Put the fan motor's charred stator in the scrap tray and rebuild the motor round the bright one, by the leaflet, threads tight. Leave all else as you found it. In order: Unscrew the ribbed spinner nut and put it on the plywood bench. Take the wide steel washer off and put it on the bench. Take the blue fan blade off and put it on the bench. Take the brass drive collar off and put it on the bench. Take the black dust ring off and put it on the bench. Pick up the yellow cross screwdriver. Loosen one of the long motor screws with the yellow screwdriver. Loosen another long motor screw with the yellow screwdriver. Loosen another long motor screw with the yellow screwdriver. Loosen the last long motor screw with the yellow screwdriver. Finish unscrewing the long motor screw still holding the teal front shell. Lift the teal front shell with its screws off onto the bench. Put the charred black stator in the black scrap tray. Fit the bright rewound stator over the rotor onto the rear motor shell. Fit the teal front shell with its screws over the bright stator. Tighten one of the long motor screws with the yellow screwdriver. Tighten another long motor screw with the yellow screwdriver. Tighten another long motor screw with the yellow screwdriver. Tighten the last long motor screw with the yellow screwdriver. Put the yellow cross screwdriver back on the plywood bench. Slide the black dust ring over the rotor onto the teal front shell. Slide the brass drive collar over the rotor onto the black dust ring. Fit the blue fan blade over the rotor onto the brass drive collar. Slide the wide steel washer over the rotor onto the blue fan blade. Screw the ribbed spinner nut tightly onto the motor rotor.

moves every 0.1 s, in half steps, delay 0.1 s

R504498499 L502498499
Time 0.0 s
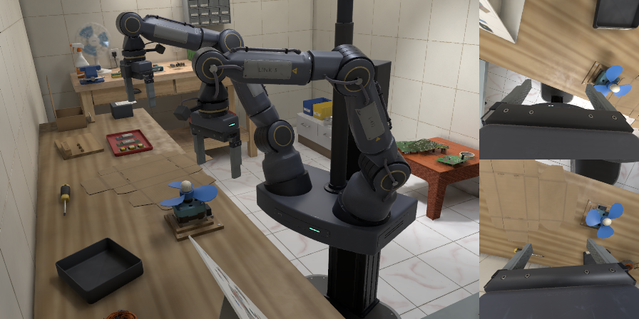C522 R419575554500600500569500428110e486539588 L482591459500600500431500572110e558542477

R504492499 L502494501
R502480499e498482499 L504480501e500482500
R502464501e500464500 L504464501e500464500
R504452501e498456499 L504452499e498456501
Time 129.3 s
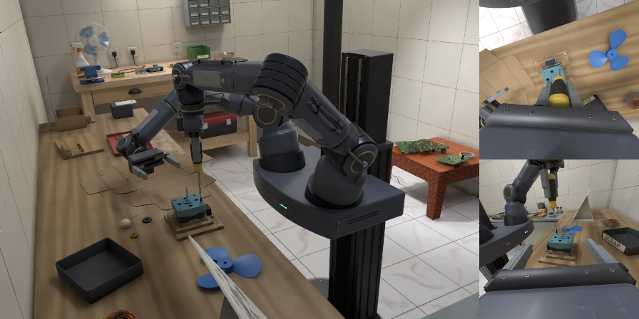C522 R432626541565507425424500435110e448578622 L464604510500600500528500404029e520538455

L500502500500378500500
L498502501500376500500
L499502498500378500500
L499502498500378500500
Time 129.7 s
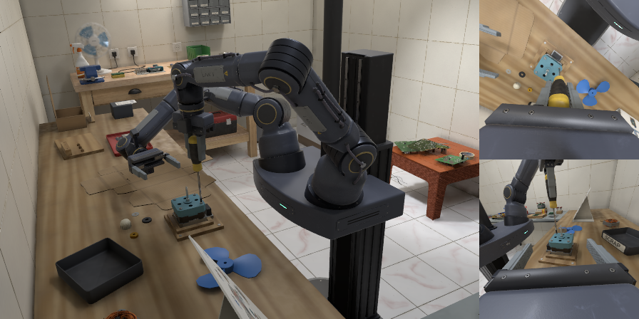C522 R432626541565507425424500435110e448578622 L464604510500600500588500452029e522534459

L499502496500376500500e510480522
L499502496500376500500
L501502496500376500500
L501502496498376501500
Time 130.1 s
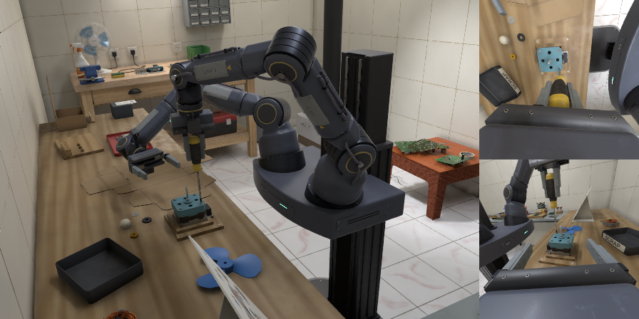C522 R432626541565507425424500435110e448578622 L463604510500600500593500538029e525530464

L503502495498376501500
L503502495500376500500
L505502495500374500500e511488520
L505502495500376500500
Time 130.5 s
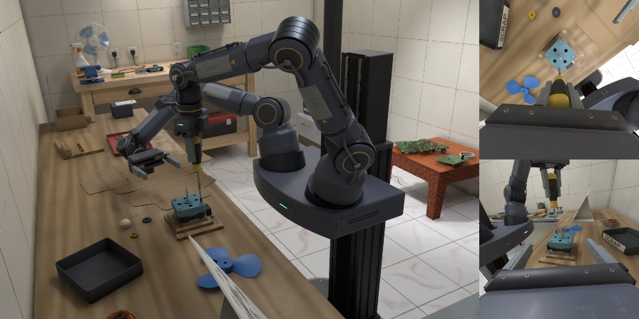C522 R432626541565507425424500435110e448578622 L463604509500600500516500599029e528525471

L505502497500378500500
L506502498500378500500
L508502498498380501500
L508502498500376500500
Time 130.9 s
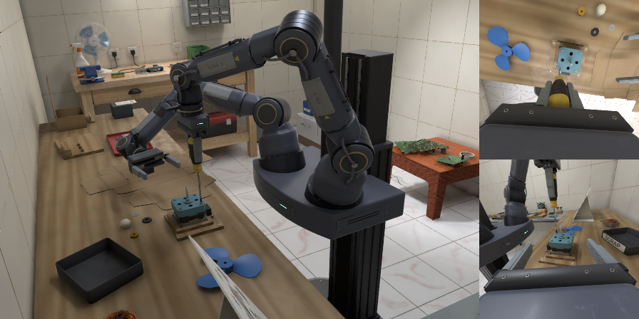C522 R432626541565507425424500435110e448578622 L463604509500600500434500575029e531522476

L506502498500374500500
L506502500500378500500
L507502502500376500500
L507502502500376500500e504492522
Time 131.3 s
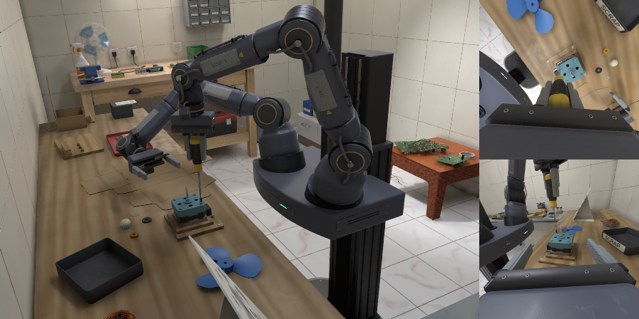C522 R432626541565507425424500435110e448578622 L464604509500600500400500506029e533520480

L505502503500376500500
L503502503500384500500
L502502501500426500500
hold
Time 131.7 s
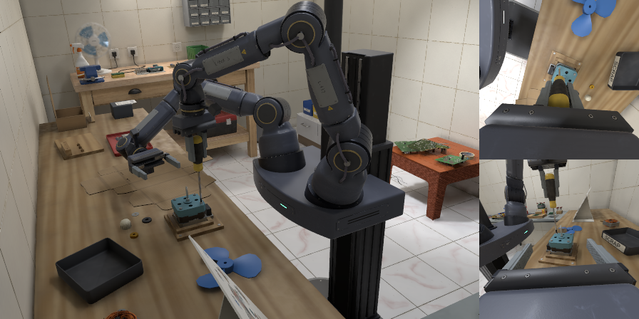C522 R432626541565507425424500435110e448578622 L465604510500600500437500422029e534518486

hold
L504502499500498500500
hold
hold
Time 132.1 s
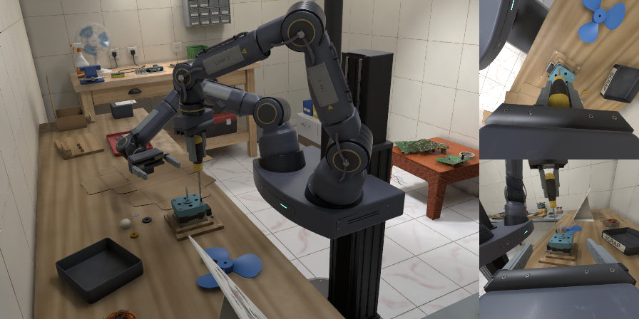C522 R432626541565507425424500435110e448578622 L465604510500600500441500419029e535518487

L504490499
L504482499500508500500
L501482498500548500500
L501492496500594500500
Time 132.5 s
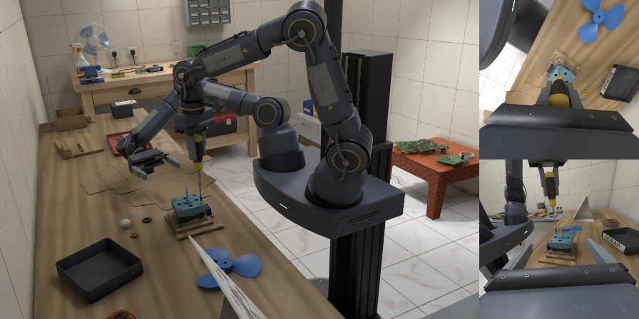C522 R432626541565507425424500435110e448578622 L465602510500600500435500424029e535518485

L501498496500614500500
L501500496500620500500
L501500496502622499500
L499498496502622499500
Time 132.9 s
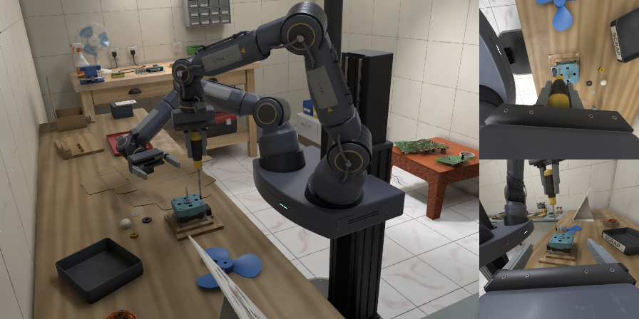C522 R432626541565507425424500435110e448578622 L464602509500600500400500497029e533519480

L498498499500620500500
L498500501500620500500e485516473
L500500500500618500500
L499498498500622500500
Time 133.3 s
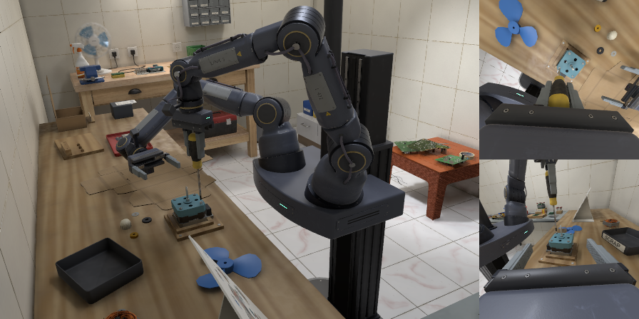C522 R432626541565507425424500435110e448578622 L463602509500600500436500576029e531522475

L501498502501620502500
L501500502500622500500
L501500502500620500500
L501498502500618500500
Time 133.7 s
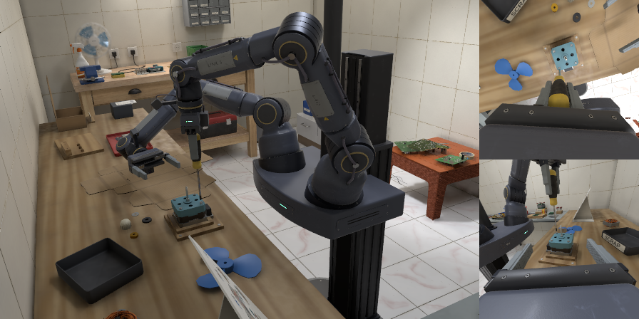C522 R432626541565507425424500435110e448578622 L463602509500600500519500598029e528525470

L503498503500622500500e482520472
L505500503500620500500
L505500503500620500500
L505500503500618500500
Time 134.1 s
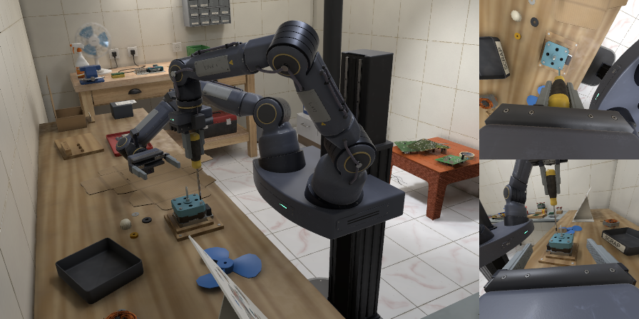C522 R432626541565507425424500435110e448578622 L463602510500600500589500546029e525529465

L507498502500622500500
L506500500500620500500
L506500500500620500500e482528472
L506498498502618499500
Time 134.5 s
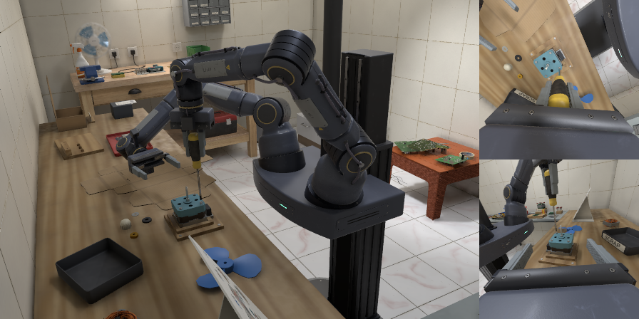C522 R432626541565507425424500435110e448578622 L463602510500600499591500458029e522534459

L505498497500618500500
L506500498501622502500
L508500498501620502500
L507500496500622500500e481536474
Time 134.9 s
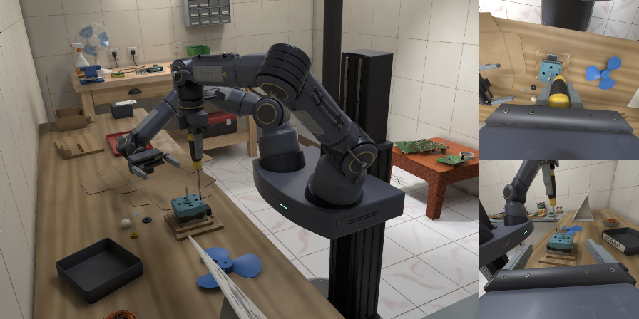C522 R432626541565507425424500435110e448578622 L464602510500600500525500403029e519539454

L505498495500618500500e477540477
L503500495500612500500
L503508497500570500500
L504514499500516500500
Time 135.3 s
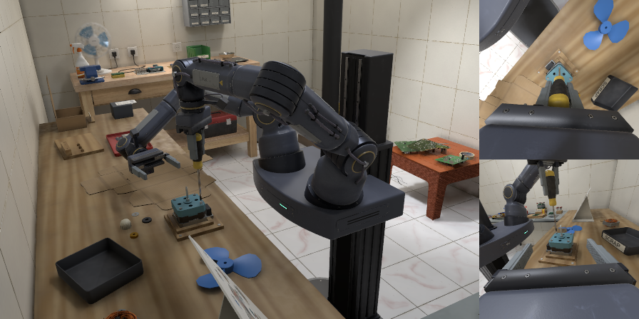C522 R432626541565507425424500435110e448578622 L465603509500600500445500416029e516546450

L502510501500454500500
L502502501500406500500
L501502504500382500500
L501502502500376500500e512472522
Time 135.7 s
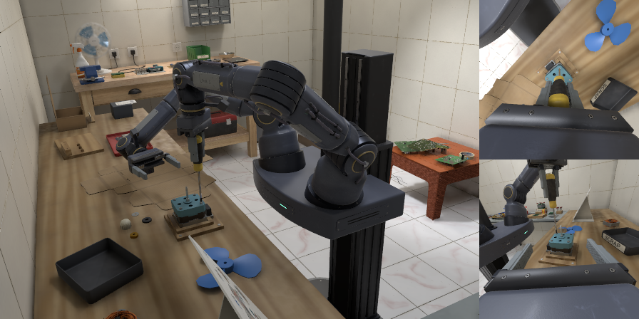C522 R432626541565507425424500435110e448578622 L465604510500600500484500401029e518541453

L499502502500378500500
L498502501500378500500
L498502501500378500500
L499502498500376500500
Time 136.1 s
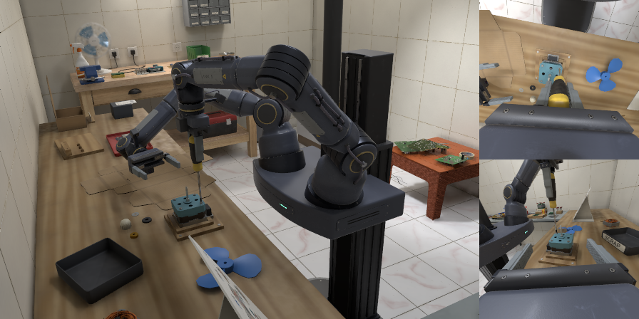C522 R432626541565507425424500435110e448578622 L464604510500600500566500425029e521535458

L499502498500376500500e512478522
L499502498500380500500
L499502496500378500500
L499502496498378501500
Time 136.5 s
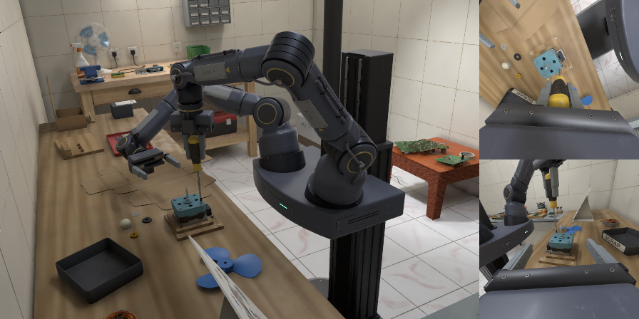C522 R432626541565507425424500435110e448578622 L463604510500600500600500495029e523532462

L501502496498378501500
L502502493500376500500
L502502493500376500500e511486520
L503502495500378500500
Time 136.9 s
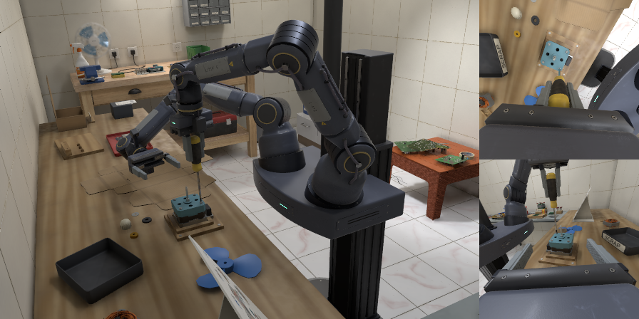C522 R432626541565507425424500435110e448578622 L463604510500600500558500581029e527526468

L505502495500376500500
L505502495500376500500
L505502497500378500500
L505502497500376500500
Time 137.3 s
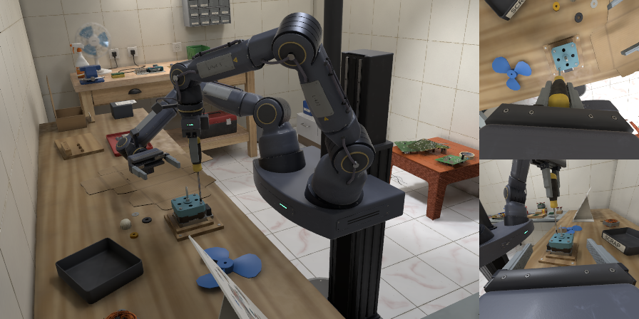C522 R432626541565507425424500435110e448578622 L463604509500600500471500596029e530523474

L508502498500380500500
L508502498500380500500e507492521
L506502500500378500500e506492521
L506502500500378500500
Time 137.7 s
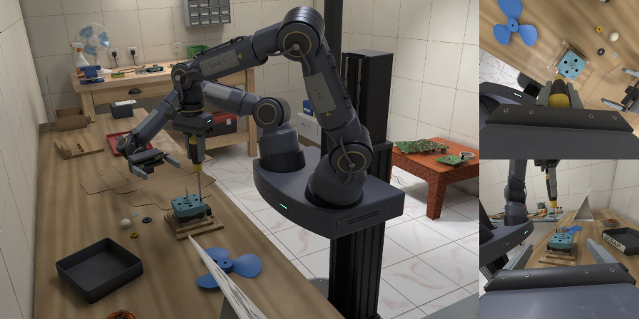C522 R432626541565507425424500435110e448578622 L464604509500600500412500548029e532521478

L506502500500378500500
L506502500500378500500
L505502503500378500500
L505502503500384500500
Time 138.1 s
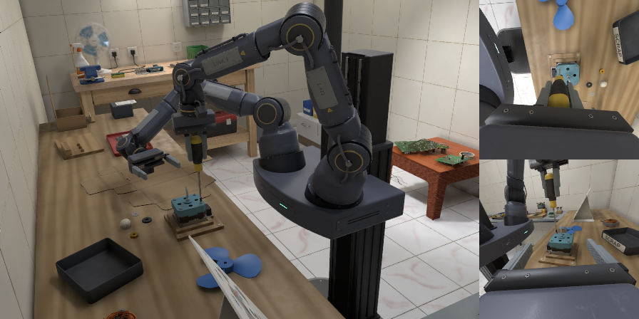C522 R432626541565507425424500435110e448578622 L464604509500600500412500452029e534518485

L504502501500426500500
L502502499500472500500
hold
hold
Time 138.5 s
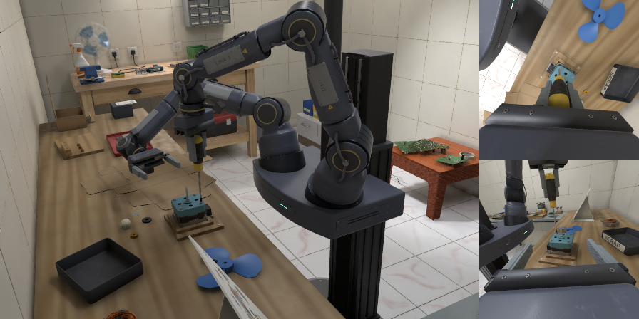C522 R432626541565507425424500435110e448578622 L465604510500600500441500419029e535518487

L504490499
L504480499501506502500
L501482498501546502500
L501492496500592500500
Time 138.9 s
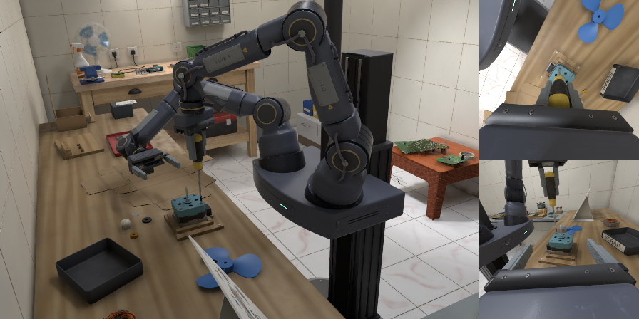C522 R432626541565507425424500435110e448578622 L465602510500600500436500423029e536518486

L501498496500614500500
L501500496500616500500e488510468
L501500496500616500500
L499498496500616500500
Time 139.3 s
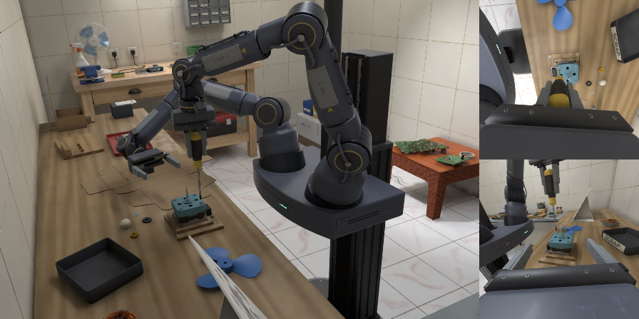C522 R432626541565507425424500435110e448578622 L464602509500600500400500494029e534520480

L499498498500616500500
L498500501500618500500
L498500501500620500500
L500498500500618500500
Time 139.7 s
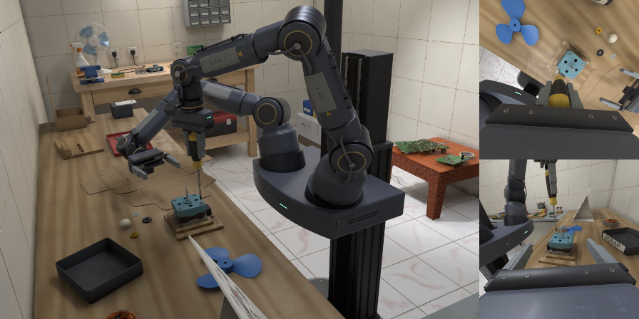C522 R432626541565507425424500435110e448578622 L464602509500600500424500565029e532521477

L500498500500616500500
L501500502500616500500
L501500502500620500500e483518473
L502500501500618500500
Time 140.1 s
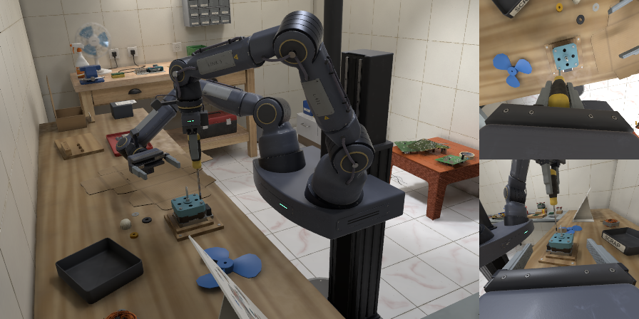C522 R432626541565507425424500435110e448578622 L463602509500600500512500599029e529525470

L503500503500616500500
L503500505500616500500
L505498503500618500500
L504498501500618500500
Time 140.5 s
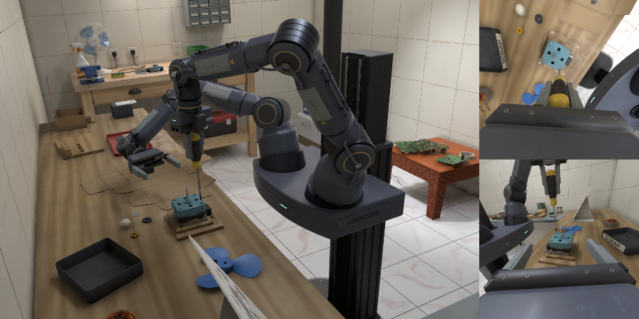C522 R432626541565507425424500435110e448578622 L463602510500600500577500564029e526527467

L506500500500616500500e485524473
L506500500500616500500
L506500500500616500500
L506500500502610501500
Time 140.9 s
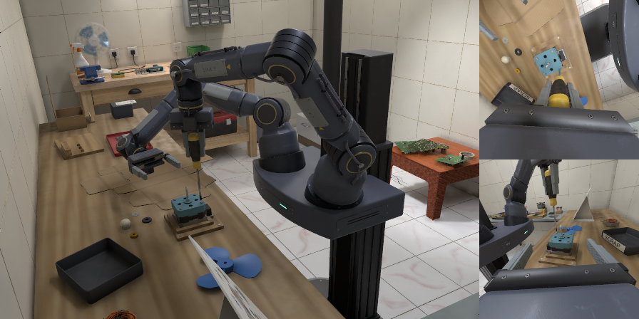C522 R432626541565507425424500435110e448578622 L463602510500600499596500472029e523533461

L504508501502570501500
L504514499500520500500
L502510499498458501500
L500502500500412500500
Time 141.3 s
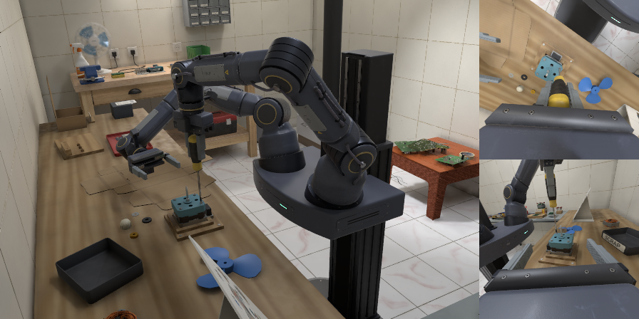C522 R432626541565507425424500435110e448578622 L464604510500600500580500440029e522534460

L499502498500392500500e506486517
L499502496500386500500
L499502496500386500500
L499502496500388500500
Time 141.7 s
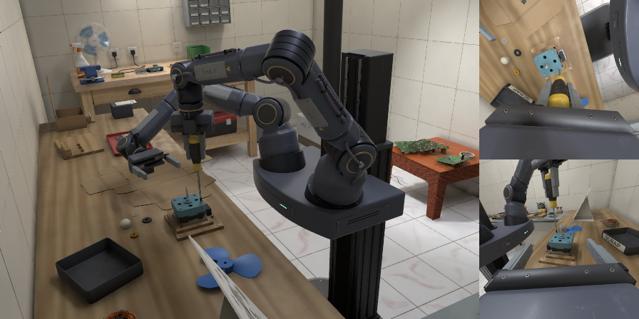C522 R432626541565507425424500435110e448578622 L463604510500600500600500504029e524531463

L501502496500386500500
L501502496500394500500
L503502495500434500500
L503502497500474500500
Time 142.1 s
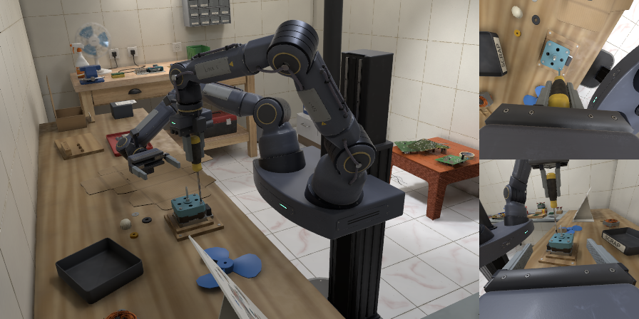C522 R432626541565507425424500435110e448578622 L463604510500600500567500575029e526527468

hold
hold
L503502497498454501500
L503502495500410500500
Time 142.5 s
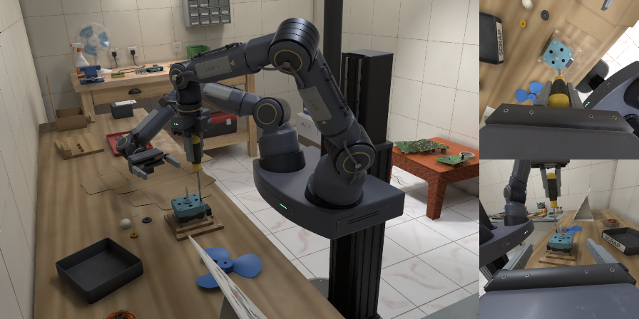C522 R432626541565507425424500435110e448578622 L463604510500600500555500584029e527526469

L503502495500392500500
L503502495500390500500e506490517
L505502497500388500500
L505502497500388500500
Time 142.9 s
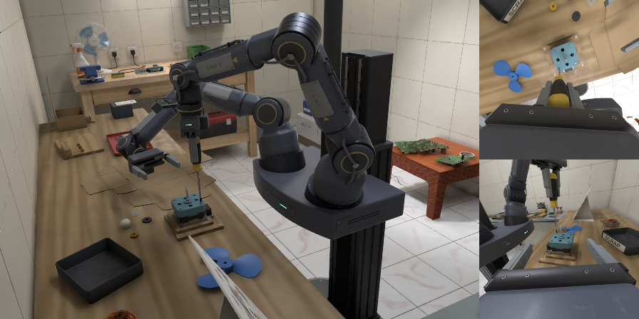C522 R432626541565507425424500435110e448578622 L463604509500600500480500598029e530523473

L505502497500388500500
L506502498500390500500
L506502498500390500500
L506502498498390501500
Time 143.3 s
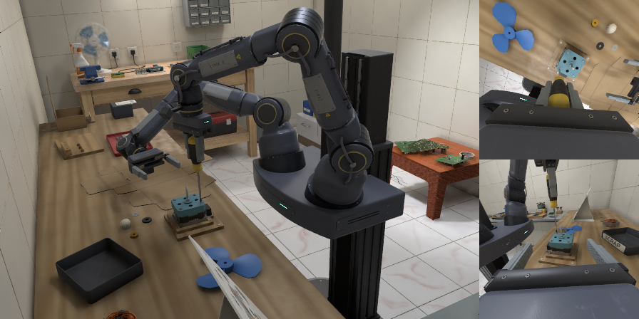C522 R432626541565507425424500435110e448578622 L464604509500600500415500552029e532521478

L506502500500388500500
L506502500500386500500
L506502500500390500500e505494519
L506502500500390500500
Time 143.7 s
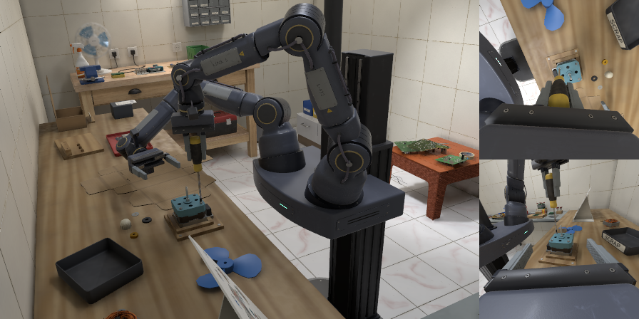C522 R432626541565507425424500435110e448578622 L464604509500600500404500473029e534519483

L504502501500390500500
L505502503500396500500
L504502501498434501500
L504502501500474500500
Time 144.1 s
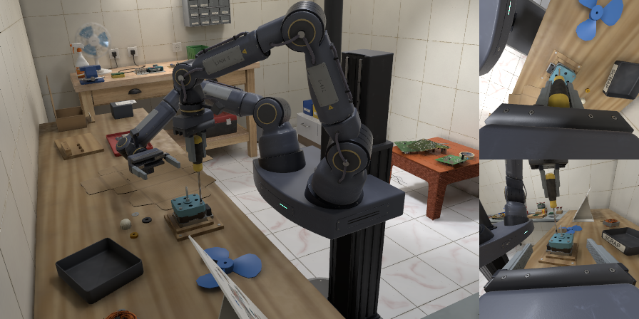C522 R432626541565507425424500435110e448578622 L464604509500600500443500418029e535518487

L502502499500494500500
hold
L504500499
L504490499
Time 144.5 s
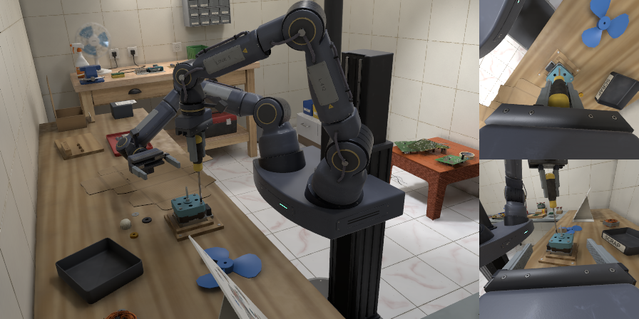C522 R432626541565507425424500435110e448578622 L465604510500600500452500412029e535518488

L503480497500508500500
L501482498500550500500
L501492496500594500500
L501500496500616500500
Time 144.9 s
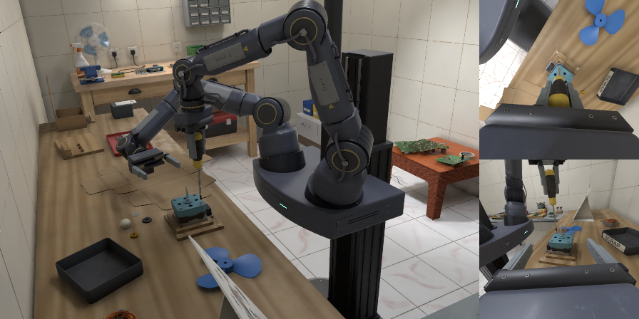C522 R432626541565507425424500435110e448578622 L465602509500600500432500427029e535518486

L501500496500620500500
L499500498500622500500
L499498498502622499500
L499498498500620500500e486514469
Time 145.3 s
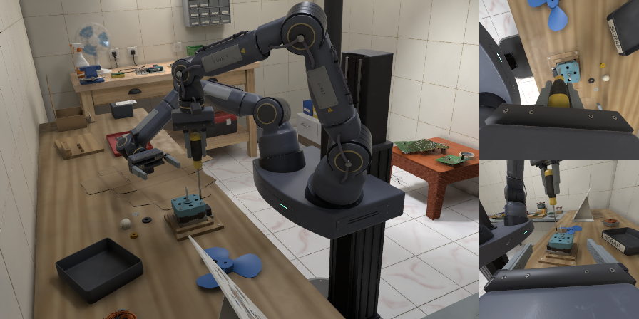C522 R432626541565507425424500435110e448578622 L464602509500600500400500507029e533520480

L499498498500620500500
L498500501500620500500
L498500501500618500500
L501500502500622500500
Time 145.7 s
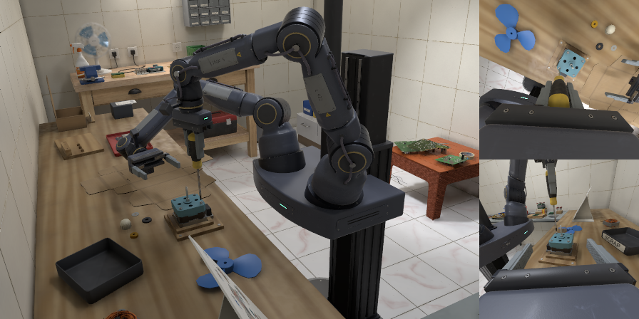C522 R432626541565507425424500435110e448578622 L463602509500600500443500582029e531522475

L501498502500622500500
L503498503500622500500
L503498503500620500500
L502500501500622500500
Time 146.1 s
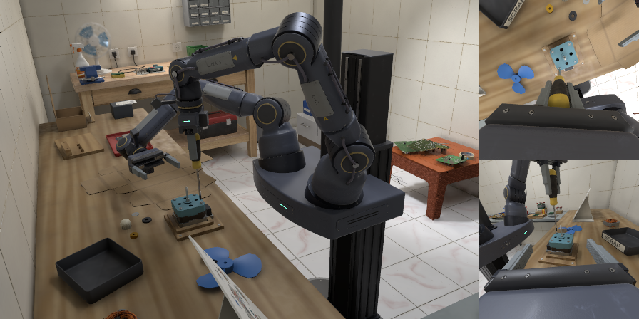C522 R432626541565507425424500435110e448578622 L463602509500600500529500596029e528525470

L502500501500620500500e482520472
L505500503500620500500
L507500502500620500500
L507500502500622500500
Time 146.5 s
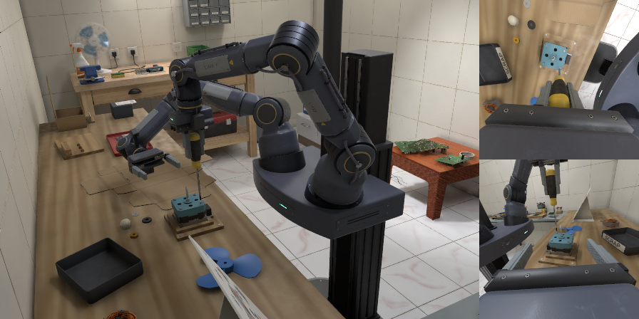C522 R432626541565507425424500435110e448578622 L463602510500600500593500537029e525529465

L506498500500622500500
L506498498500618500500
L506500498500618500500e484528471
L506500498502620499500
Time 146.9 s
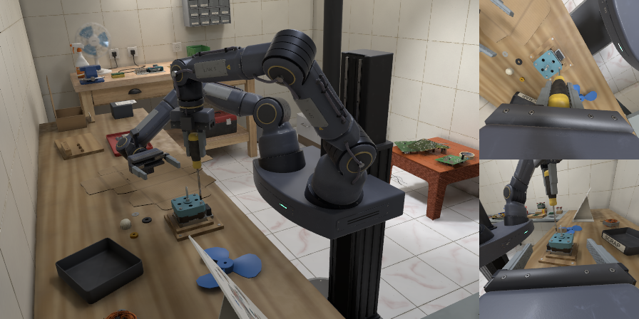C522 R432626541565507425424500435110e448578622 L464602510500600500592500461029e524532461

L506500498500620500500
L506498498501622502500
L507498496500622500500
L505500495500622500500e479536474
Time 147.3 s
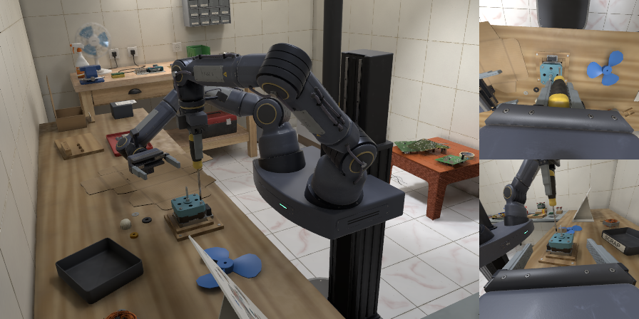C522 R432626541565507425424500435110e448578622 L464602510500600500516500401029e520539454

L503500495500614500500
L503508497500572500500
L504514499500516500500
L502510501500454500500
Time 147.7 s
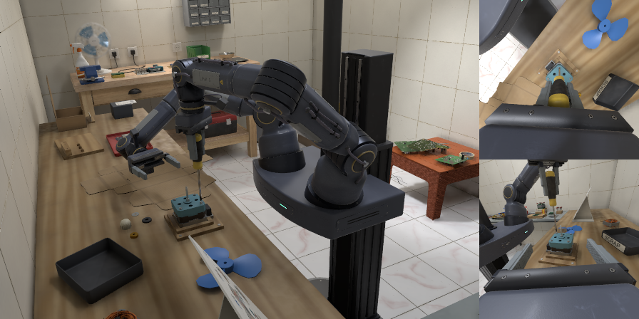C522 R432626541565507425424500435110e448578622 L465603509500600500454500411029e517544451

L502502501500406500500
L501502502500384500500
L501502502500380500500e511476520
L499502502500378500500
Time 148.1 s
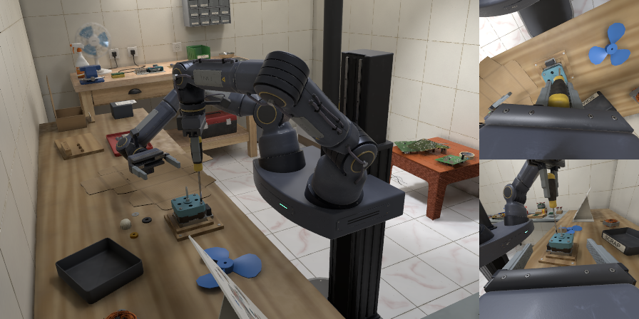C522 R432626541565507425424500435110e448578622 L464604510500600500517500401029e520538455

L499502502500376500500
L500502500500378500500
L499502498500380500500
L499502498500380500500
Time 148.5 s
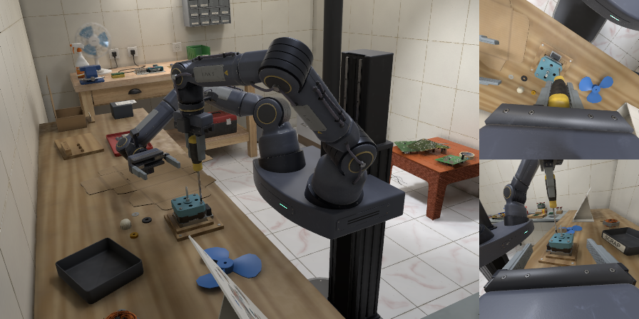C522 R432626541565507425424500435110e448578622 L464604510500600500588500452029e523533461

L499502498498380501500e508482523
L499502498498376501500
L499502496500380500500
L500502494500380500500
